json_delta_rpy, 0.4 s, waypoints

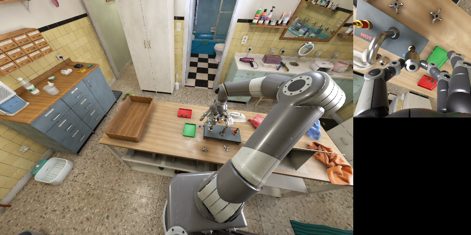R 563 -176 212, 0 0 -100, -19 98 0, 35, tips 0 -30 176, 30 95 176, 0 29 178, -30 95 176. Base. Camera 17 151 924, 63 -4 -77, -7 -100 0

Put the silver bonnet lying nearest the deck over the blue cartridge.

{"arm": {"position": {"x": -1.4, "y": -0.2, "z": -9.1}, "rotation": {"roll": 0.0, "pitch": 0.1, "yaw": -0.1}, "grip": 0.13, "thumb": {"thumb_x": 0.0, "thumb_y": 12.8, "thumb_z": -3.6}, "index": {"index_x": 0.0, "index_y": -0.1, "index_z": 0.1}, "middle": {"middle_x": 0.0, "middle_y": -20.4, "middle_z": -6.7}, "ring": {"ring_x": 0.0, "ring_y": -0.8, "ring_z": 0.5}}, "base": {"forward": 0.1, "left": 0.0, "turn_left": 0.0}}
